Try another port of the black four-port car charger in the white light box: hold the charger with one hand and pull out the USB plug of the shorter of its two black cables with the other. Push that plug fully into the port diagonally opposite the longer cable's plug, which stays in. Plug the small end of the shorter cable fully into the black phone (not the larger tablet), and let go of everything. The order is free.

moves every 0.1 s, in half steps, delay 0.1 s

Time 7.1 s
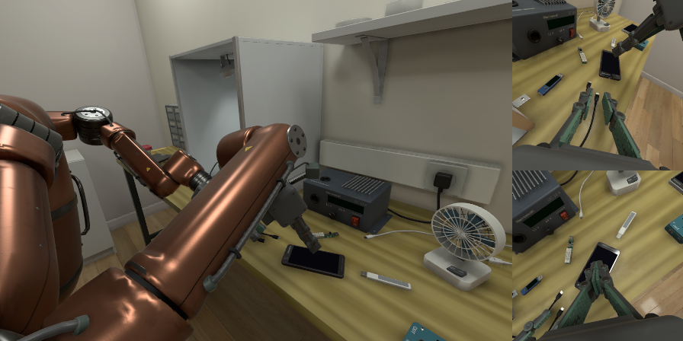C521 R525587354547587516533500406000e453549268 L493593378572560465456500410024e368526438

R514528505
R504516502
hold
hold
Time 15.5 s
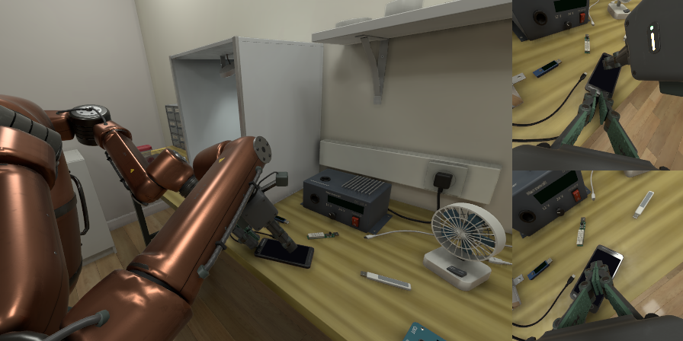C521 R512593363550585517533499406000e453553270 L489593371568572486479501402009e373525430

L500502494493518486500e482526529
L500504496491524481500
R492534503 L502504498491526481500
L504506498493522484500
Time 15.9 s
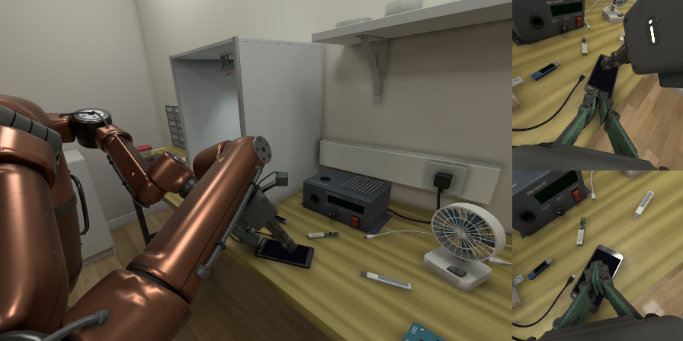C521 R512593363550585517533499406000e453553270 L489593371571567480472501404009e370528433

L504506498495518488500
R492534501 L506504496495512492500
L508502497
hold
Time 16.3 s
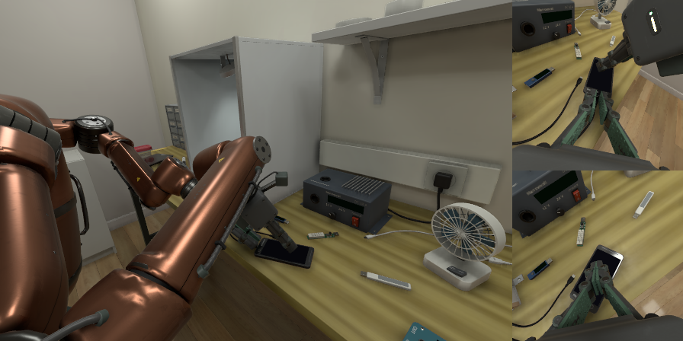C521 R512593363550585517533499406000e453553270 L490594372574560470462501407009e367533437

L506502494
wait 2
L508502497
L512502497
L514502497
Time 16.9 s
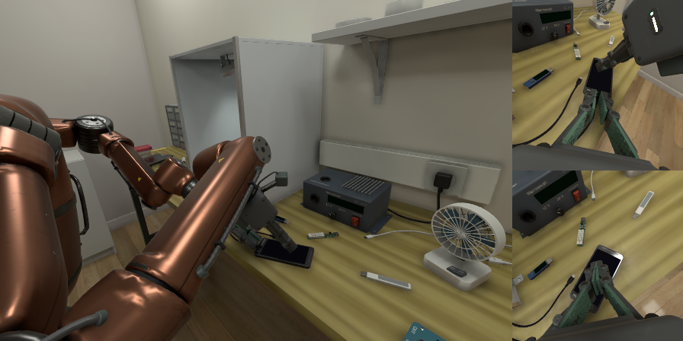C521 R512593363550585517533499406000e453553270 L490594372574560469461500408009e367532437

L516502495
hold
hold
hold
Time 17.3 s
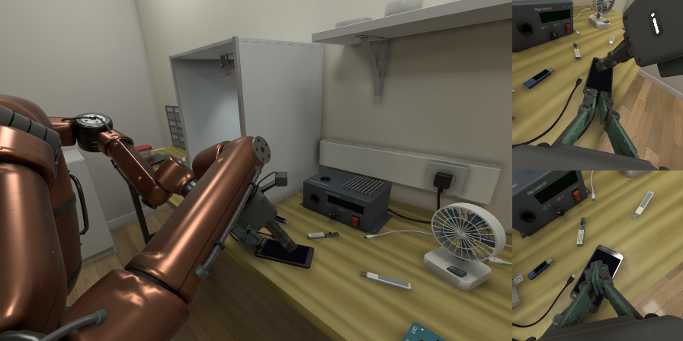C521 R512593363551585517533499406000e453553270 L490594372573561469461500408009e368531437

L512502499
L506502500
L502502502
L498502504
hold
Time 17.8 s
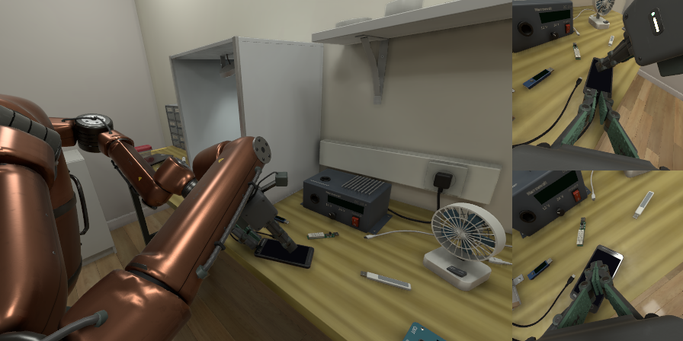C521 R512593363550585517533499406000e453553270 L490594372574560469461500408009e368532437

hold
L498500502500500500500
hold
hold
hold
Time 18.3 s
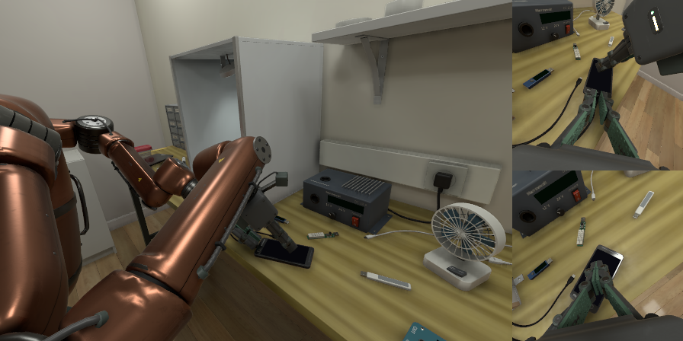C521 R512593363550585517533499406000e453553270 L490594372574559469461500408009e367533438

R492530501 L500502502500500500519
R492524501
R496518502500500504500
R498510500500500500500 L502502502
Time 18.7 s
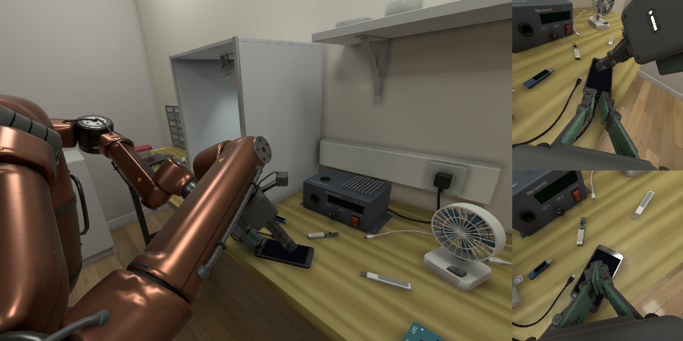C521 R512593363550585517533499406000e453553270 L490594372574559469461500408017e367533438

R498504500 L502500502
R500498500 L502496500
R500488500 L500490500
R500482502500500500500 L500486500
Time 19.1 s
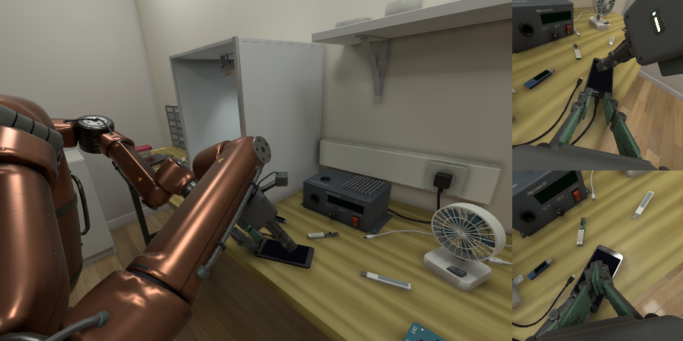C521 R512593363550585517533499406000e453553270 L490594372574559469461500408028e367533438

R500482502 L498486500
R498490500 L498492500
hold
hold
